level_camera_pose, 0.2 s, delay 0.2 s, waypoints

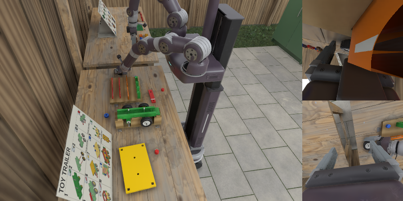R -115 711 1394, 0 100 0, 15 0 -99, 94. L -210 913 1290, -28 70 66, -92 0 -40, 94. Base. Camera 1693, 2 69 72, 100 -3 0
R471678598500600500515500401094 L448728573472570566408500460094 B500500500

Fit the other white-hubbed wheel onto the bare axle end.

L447728572471570566408500460052
